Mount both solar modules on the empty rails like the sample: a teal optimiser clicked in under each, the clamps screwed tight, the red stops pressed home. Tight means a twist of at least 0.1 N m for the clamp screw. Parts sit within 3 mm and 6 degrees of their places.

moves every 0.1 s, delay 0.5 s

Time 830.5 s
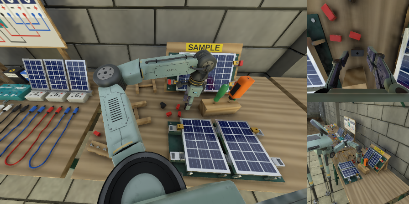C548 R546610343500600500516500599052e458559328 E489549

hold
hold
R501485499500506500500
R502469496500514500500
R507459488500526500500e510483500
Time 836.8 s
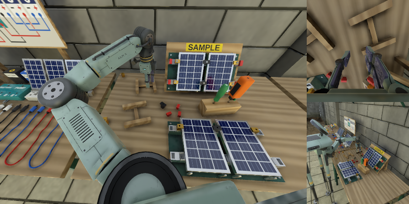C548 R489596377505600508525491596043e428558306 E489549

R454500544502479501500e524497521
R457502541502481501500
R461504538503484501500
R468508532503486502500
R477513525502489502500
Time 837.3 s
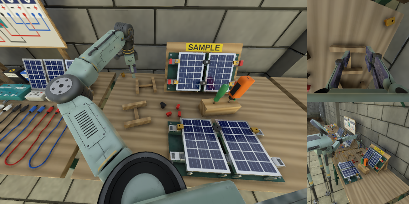C548 R463596401501599513479488597043e432557310 E489549

R488512515501494502500
R496506507501498501500
hold
hold
hold
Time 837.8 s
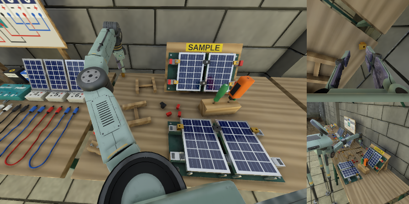C548 R441599420496599515449486585043e447558322 E489549

hold
hold
R501512503
R502524505501499501500
R501525505
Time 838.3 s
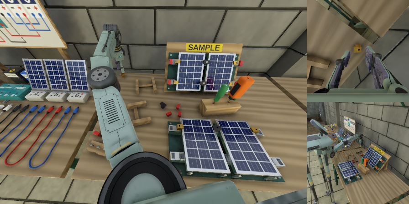C548 R439601423495599515447484583043e453559326 E489549

R499516503501500500473
R500508502
R500504501
hold
hold
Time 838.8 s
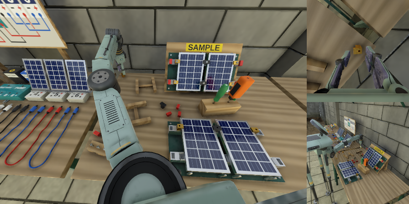C548 R440608424494599516446483583043e452562326 E489549

hold
hold
hold
hold
hold
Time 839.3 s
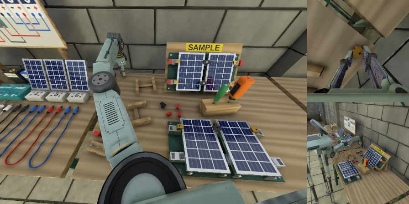C548 R439611425494598516446483583027e451565326 E489549

R500500499
hold
hold
R500500500
hold
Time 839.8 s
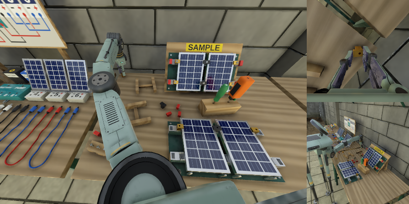C548 R439611425494598516446483583027e451565326 E489549

R501498499
R507491495500502500500
R516482490500505500500
R529474482500509500500
R539470474499512500500
R544468470499515500500e480485481
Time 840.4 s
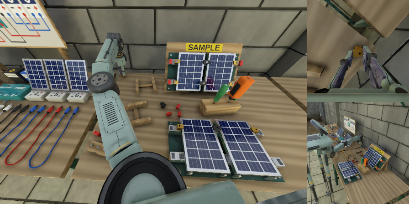C548 R439611424494598516446483583027e451565325 E489549

R546469470499517499500e486484485
R546469470499518499500e492485490
R546469470499519499500e496486493
R547467470499519499500e499486494
R548467470499519499500e503485497
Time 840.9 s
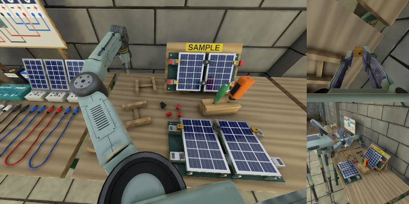C548 R453599415496598518459482590027e442561319 E489549

R546469470499518500500
R547470469499518500500
R547474465499516499500
R547480461499515499500e504490499
R544488458499520500500e501494498
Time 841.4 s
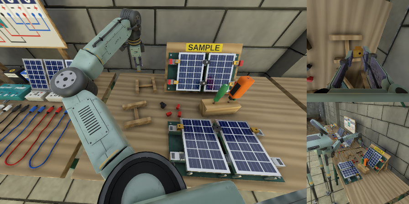C548 R477582399502598518491483598027e437553313 E489549

R541496455499526500500e499502500
R540504452499531499500e497510502
R538509450499533499500e496505499
R534511453499530499500e497499497
R530511457499526499500e500501500
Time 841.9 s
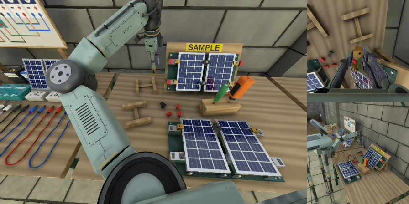C548 R501569380507598516521483596026e439547312 E489549

R523508468499519500500e502504504
R515505480499511500500e503504505
R507502491499505499500e502503503
hold
hold
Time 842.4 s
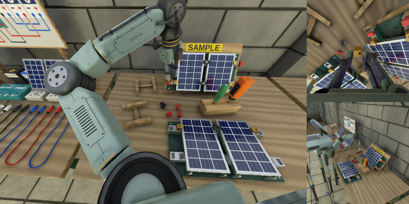C548 R521573354514599510568483572026e437547311 E489549

hold
hold
hold
B497499498
B487497490
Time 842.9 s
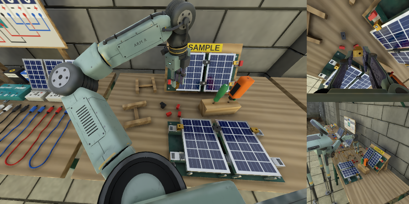C548 R526575347516599507577483561026e438549312 E489549

B473493479
B460489468
B449487461
B444486457
B442486455
B446487457
B453488463
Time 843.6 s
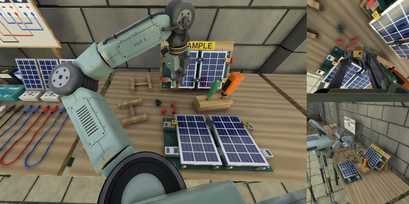C549 R526575347516598507577483561026e436549313 E489549

B464491472
B477494482
B491498492
hold
hold
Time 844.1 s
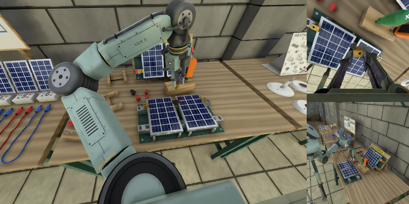C548 R526574347515599508577483561026e435549314 E489549

hold
hold
hold
R502500499
R513500494500503500500
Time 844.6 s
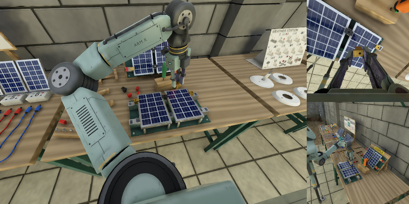C548 R526575347516599507577483561026e439549312 E489549

R526500489500507500500
R541500483500511500500e527493517
R550501479500514500500e534492520
R553505477500517500500e539495522
R551512477500518500500e539502522
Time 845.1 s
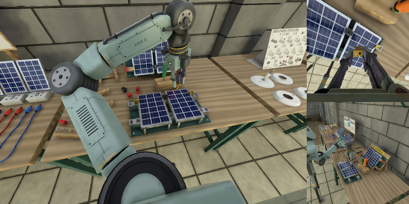C548 R527574346516598507578483561026e438549313 E489549

R540527482500517499500e529512518
R528540488500515499500e517521515
R514539493499511499500e507522510
R505530497500508500500e501518506
R501517499e500511503
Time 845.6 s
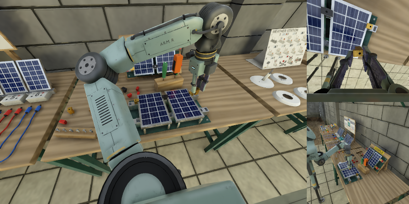C548 R550576336516599503590484540026e454546322 E489549

R500508500500502500500e499505501
R500503500
hold
hold
hold
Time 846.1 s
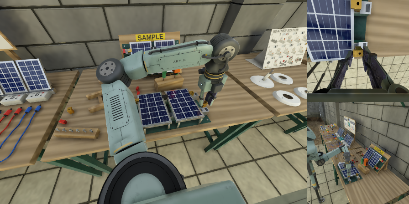C548 R561593331516599500597484519026e463554329 E489549

hold
hold
hold
R501500501
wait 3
R499501499501500499500
R498503499502500498500
R499506500
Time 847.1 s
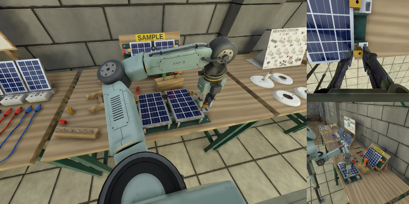C548 R561594331517599499597484518026e463555329 E489549

R499507501
R500509500
R500510500
R500510500
R500509500
R500508500
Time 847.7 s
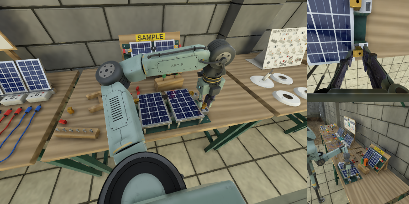C548 R561596331518598501597482518026e462556329 E489549

R500507500
hold
hold
R500502501500500500510
hold
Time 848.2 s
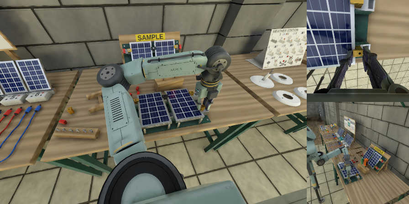C548 R561601331518598501597482518026e461559329 E489549

hold
hold
hold
hold
hold
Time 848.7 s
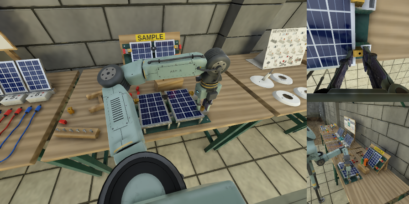C548 R561602331518598501597482518027e461560329 E489549

hold
R494492503500497500500e494492496
R486483507500493500515
R469484514500484501500
R452491521500475502500e461493478
R441497526499469502500e456493472
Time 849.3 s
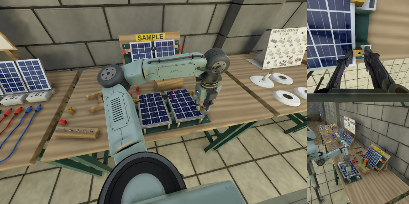C548 R561602331518598501597482518035e461560329 E489549

R438499527498466502500e457493469
R438500527498463503500
R438500527498461503500
R438500527498460503500e473492471
R438500527497459502500e477491472
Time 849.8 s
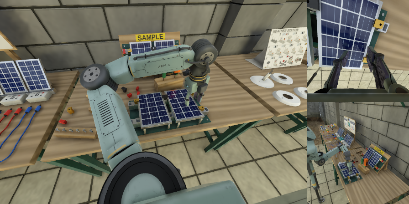C548 R545596338516599506588484545052e451556323 E489549

R438500527497458502500e482491475
R439500526497458502500e486492479
R438500526497459501500e489493482
R438500526497459501500e491494485
R439500526497461500500e494496489
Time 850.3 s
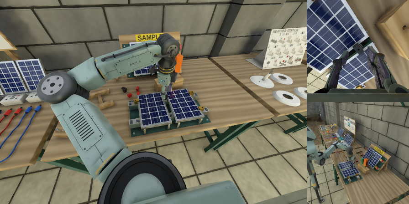C548 R511596353506599509537489592052e431553307 E489549

R438501527498462500500e496498493
R440503526498466500500e498501497
R444505524499470499500e499502500
R457509519499477500500
R471512514500484500500
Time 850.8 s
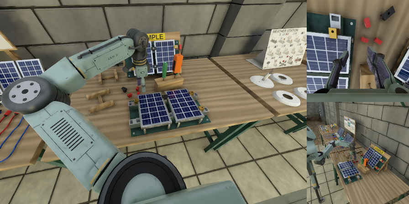C548 R479596367499600504463496593052e423550296 E489549

R486510508500492500500
hold
hold
hold
hold
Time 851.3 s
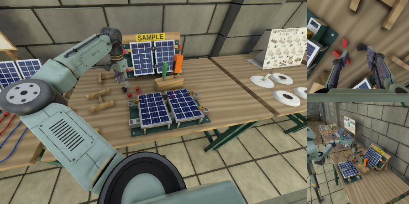C548 R450599379500600500420500559052e422550295 E489549

hold
R502513501500498501500
R504526502500496501500
R503526502500497500500e498510501
R501517501500499499473e498505499
R500507499e499502500
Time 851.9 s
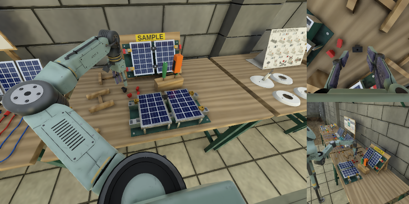C548 R448601381500600500417500556052e421552295 E489549

R500503500
R500501500
hold
hold
hold
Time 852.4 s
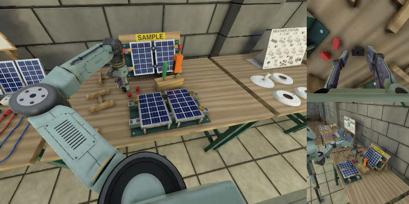C548 R449610381500600500415500553050e421555296 E489549

R501487499500498500500
R503472497500496501500
R512460490500494501500
R524459482500491500500e504474491
R536468473500488500500e502475487
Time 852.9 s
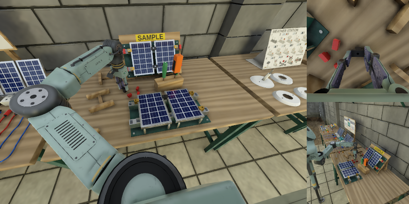C548 R449611381500600500415500553035e421556296 E489549

R543481466500487499500e500480487
R548491463499486499500e500484488
R548498462499486499500e499495495
R550501461499486499500e499503500
R548501463499486499500
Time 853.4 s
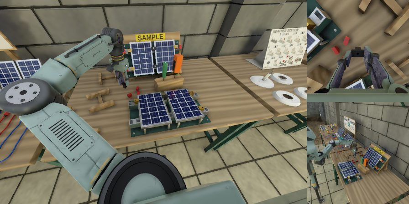C548 R455596377499600501411499545035e422548294 E489549

R548500463499486499500e504501508
R549500462499485499500e506501511
R550501462499485499500e509500515
R549501462499487499500e513501519
R548501463500488499500e516499521
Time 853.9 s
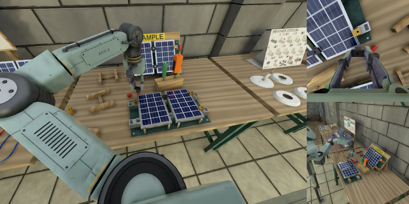C548 R479591357499600501402499521035e421542289 E489549

R545504465500489499500e518503525
R535506473499492499500e516504522
R522508483499495499500e511502514
R512506491e506500507
R506503496e503500503
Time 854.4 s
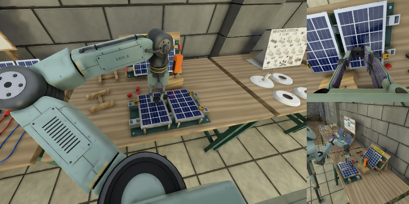C548 R504591337499600500400499495035e426541295 E489549

hold
hold
hold
hold
hold
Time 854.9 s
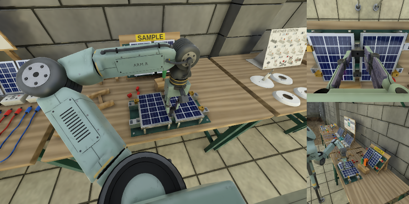C548 R520594324499600500402499482035e433541304 E489549

R500505500500499500500
R499510500
R499511500
R500510500
R500510500
R500510500
R500508500
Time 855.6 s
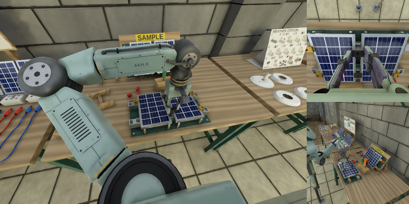C548 R521595324499600500402499481035e433541304 E489549

R500506500
R500503500
R500501500
hold
hold
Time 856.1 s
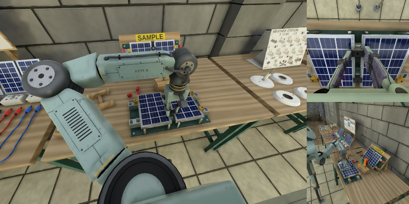C548 R520601324499600500402499481035e433544305 E489549

R500500500500500500511
hold
R500499500
hold
hold
hold
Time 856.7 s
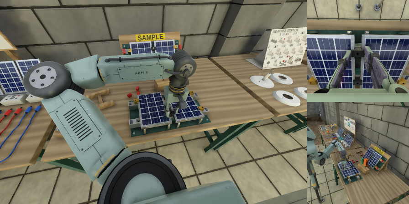C548 R520602324500600500402500481035e432545305 E489549

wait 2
R495491501500501500500
R487483501500503500497
R469485503500507500500e478506477
R452492504500510500500e467517467
R441496505500513500500e462526460
R438499505500515500500e467518453
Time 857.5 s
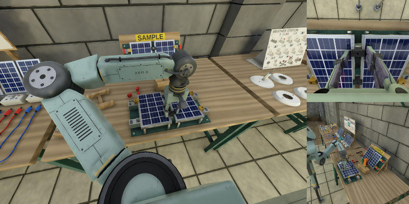C548 R520602324500600500402500481046e432544305 E489549

R436500506500517501500e471511448
R435500505500517501500e478501445
R436500505500518501500e484497447
R437500505500518501500e489498453
R437500506500519501500e494495458
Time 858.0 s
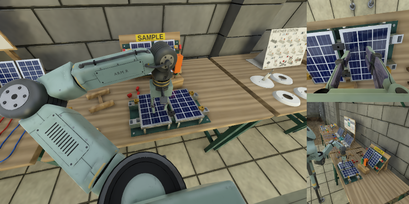C548 R502596326500600500400500495043e420551292 E489549

R436501506500519501500e495499463
R438500506500519501500e498496469
R437500506500519501500e499497475
R437500506500519501500e498504483
R437501506500519501500e500498486
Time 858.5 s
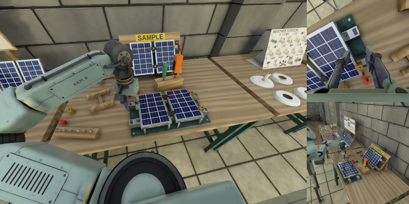C548 R468596329500600500404500527043e408553264 E489549

R436501506500518501500e501496490
R437499506501517501500e500501496
R436500506501517501500e498508502
R437501506500517501500e498508508
R438503506500515502500e498508513
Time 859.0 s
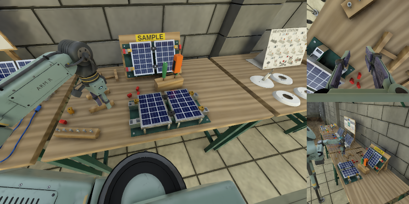C548 R434596333501600500419501559043e406554249 E489549

R443506506500513502500e499507514
R455511505501511501500e499507511
R471513504501507501500
R486509503500504502500
hold
